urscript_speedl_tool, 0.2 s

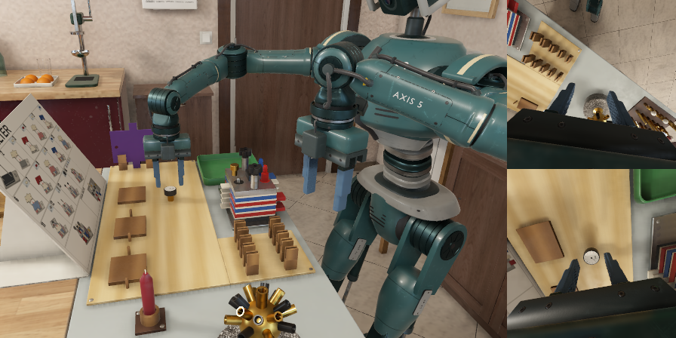R -204 466 941, 0 100 0, 97 0 24, 46. L 124 311 592, 0 100 0, 58 0 -81, 60. Base. Camera 522, 1 41 91, 100 -2 0

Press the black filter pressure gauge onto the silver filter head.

speedl(in_tool([0.005, -0.003, 0.061, 0.00, 0.00, 0.04]), a=5) # right
rq_move(148) # right
speedl(in_tool([0.000, 0.000, 0.000, 0.00, 0.00, 0.00]), a=5) # left
rq_move(117) # left
set_base([0.000, 0.000, 0.00])
